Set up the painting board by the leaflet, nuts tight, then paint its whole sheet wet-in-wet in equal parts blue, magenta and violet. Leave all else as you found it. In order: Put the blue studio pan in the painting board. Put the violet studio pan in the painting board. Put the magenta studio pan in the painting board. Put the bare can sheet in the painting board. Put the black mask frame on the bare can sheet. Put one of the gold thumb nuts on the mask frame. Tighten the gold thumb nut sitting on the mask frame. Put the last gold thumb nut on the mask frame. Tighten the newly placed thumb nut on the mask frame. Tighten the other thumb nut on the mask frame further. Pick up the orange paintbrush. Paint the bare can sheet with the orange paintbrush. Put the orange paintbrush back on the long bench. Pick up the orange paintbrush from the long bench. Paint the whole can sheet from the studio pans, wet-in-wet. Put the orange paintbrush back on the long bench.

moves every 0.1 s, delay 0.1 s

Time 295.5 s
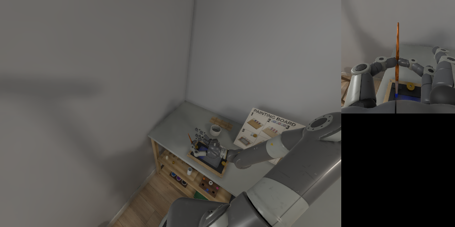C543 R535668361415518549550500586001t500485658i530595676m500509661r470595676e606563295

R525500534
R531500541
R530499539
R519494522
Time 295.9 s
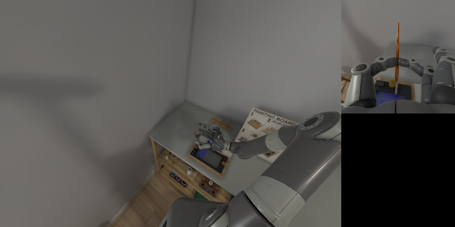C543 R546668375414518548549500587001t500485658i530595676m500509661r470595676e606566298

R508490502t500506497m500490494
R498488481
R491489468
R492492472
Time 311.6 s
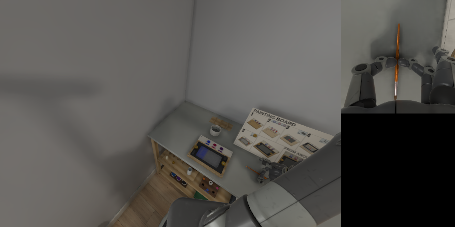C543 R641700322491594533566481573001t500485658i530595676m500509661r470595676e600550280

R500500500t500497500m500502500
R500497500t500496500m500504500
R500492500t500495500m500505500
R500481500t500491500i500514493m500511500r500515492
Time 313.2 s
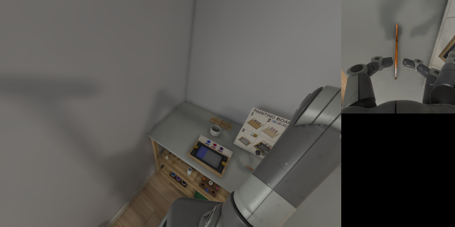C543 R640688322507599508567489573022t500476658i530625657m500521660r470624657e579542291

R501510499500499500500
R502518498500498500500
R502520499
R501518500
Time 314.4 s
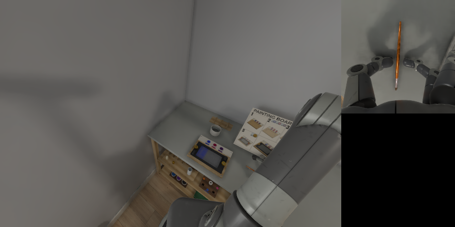C543 R640701322507599508566490574022t500476658i530625657m500521660r470625657e588548295

Rm500495500
Rt500504500m500495500
Rt500503501m500495500
Rt500503501m500495500
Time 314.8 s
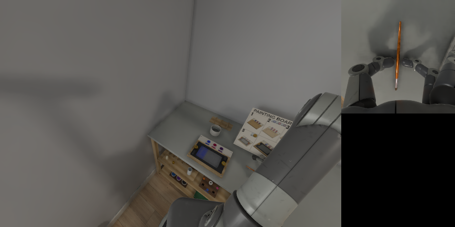C543 R640701322507599508566490574014t500479657i530625657m500517660r470625657e588548295

Rm500495500
Rt500503500m500495500
Rt500504500m500495500
Rt500504500m500495500
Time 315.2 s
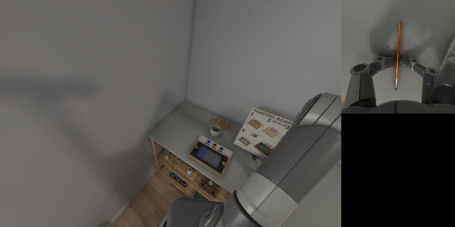C543 R640701322507599508566489574006t500482658i530625657m500512660r470625657e588548295

Rt500504500
Rt500500499i500499501m500498498r500499501
Rt500501498i500496504m500495496r500496504
Ri500492507r500493506
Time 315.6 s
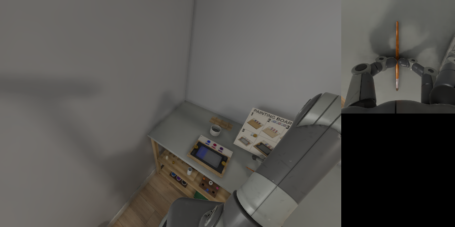C543 R640701322507599508566489574001t500485658i530625657m500509661r470624657e588548295

Rt500503499i500491507m500495498r500491507
Ri500492507r500492506
Ri500494505r500496503
Ri500492505
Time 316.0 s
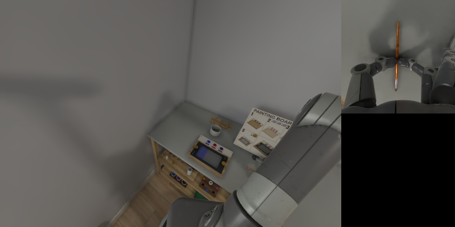C543 R640701322507599508566489574001t500485657i530615665m500509660r470612668e588548295

R500500500i500495503r500502499
R500498500i500499501
R500495500
R500493500
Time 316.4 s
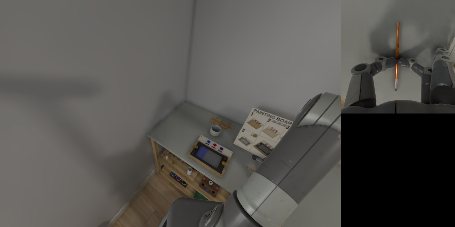C543 R640700322507599508566489574001t500485658i530605672m500509660r470610669e587548295

R500492500
R500490500
R500487500
R499482500
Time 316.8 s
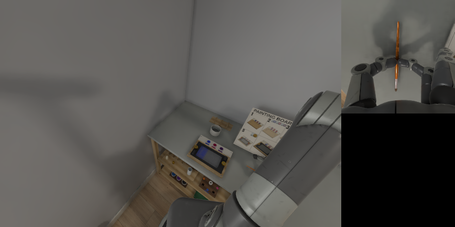C543 R640697322507599508566489574001t500485658i530610669m500509660r470611668e585546293

R499480500
R500485500
R501491500
hold
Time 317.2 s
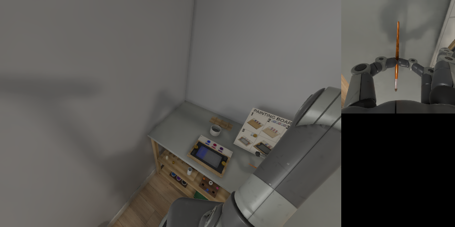C543 R640689322507599508566489574001t500485658i530610669m500509660r470611668e581542291

R500499500
hold
hold
R500492500t500504498i500501499m500493496r500499500
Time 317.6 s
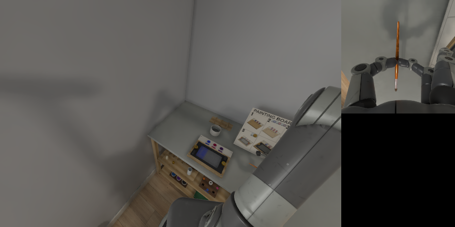C543 R640688322507599508566489574001t500485658i530610669m500509660r470611668e580542291

R499482501t500505497i500499500m500492495r500498501
R498468501m500491495r500496502
R498458503500500501500i500501499r500493504
R496453507501500503500r500493504
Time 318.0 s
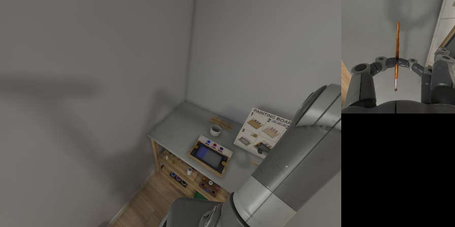C543 R640681322507599508566489574000t500485658i530605672m500508660r470609669e575538288

R493452511503500505500r500493504
R489454518504499507500r500494503
R485458525506499509500
R480467534508499512500i500504497r500496502
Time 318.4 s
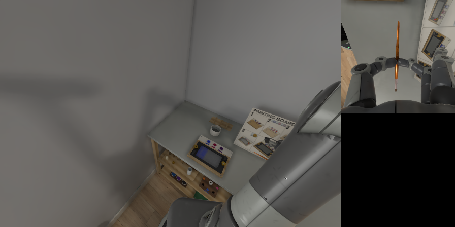C543 R637660327501599513566490574000t500485658i530603673m500508660r470601674e567533280

R476475540510499515500
R472486546511499517500r500497501
R470495549512498518500
R470500550513498518500
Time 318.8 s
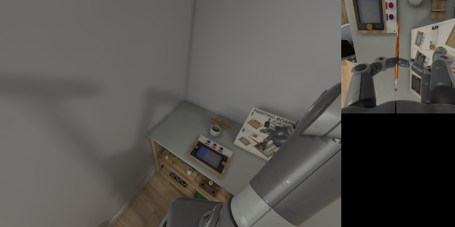C543 R626648345482595526567493574000t500485658i530602674m500508660r470597676e568533280

R470502551514498518500
R469502551514498519500
R469502551514498519500
R470502551514498518500
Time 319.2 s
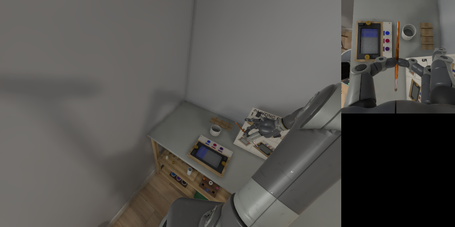C543 R612648367457580541566496575000t500485658i530601674m500508660r470595676e577539287

R470503550513498518500
R469503550513499518500
R470503550513499518500
R472504545512498516500
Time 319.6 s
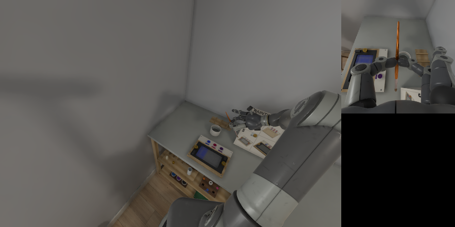C543 R599649390437557552563499577000t500485658i530601674m500508660r470595676e587549297

R475505540511499514500
R480505533510500512500
R484505525507500510500
R491506515504500506500
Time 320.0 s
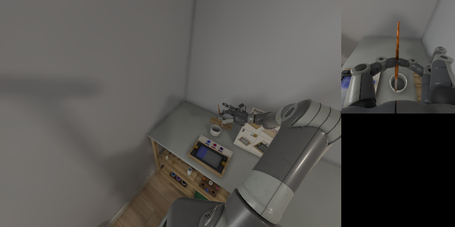C543 R588650407426534557561500579000t500485658i530601674m500508660r470595676e596562306

R495507507503500503500
R498504502
hold
hold
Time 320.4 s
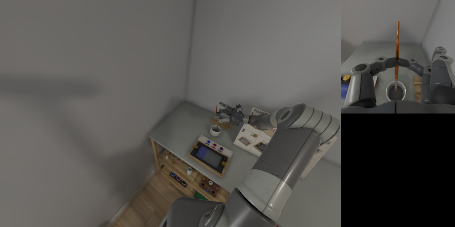C543 R585652412423527558561500580000t500485658i530601674m500508660r470595676e598568309

hold
R501508500500501500500
R501518501
R500528501
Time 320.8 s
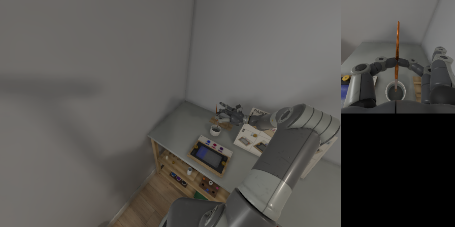C543 R585653412424527559561500579000t500485658i530601674m500508660r470595676e599568309

R500534500
R500528500
R501518500
R500508502
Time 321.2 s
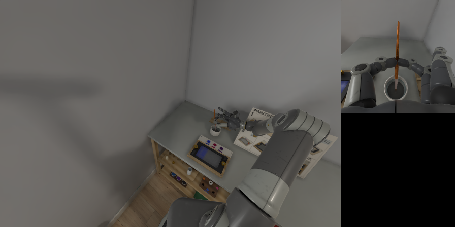C543 R585666412424527559561500579000t500485658i530601674m500508660r470595676e602576312

R500503503
R498500502
R497499499
R499499498
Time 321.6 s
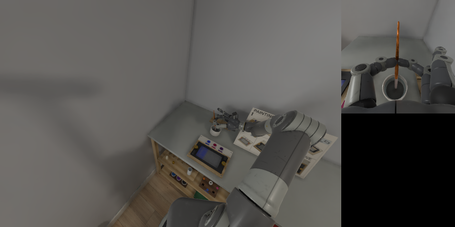C543 R585668413424527559561500579000t500485658i530601674m500508660r470595676e603578313

R502499498
R503493498
R501484499
R499472499
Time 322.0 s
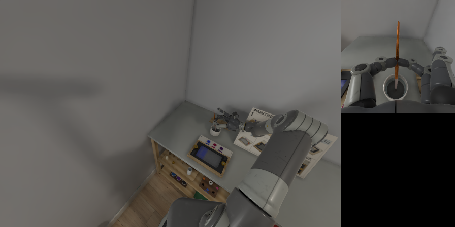C543 R586666412424527559562500579000t500485658i530601674m500508660r470595676e602575312

R498464497
R493470481500498500500
R487482463500495500500
R485494453500494500500
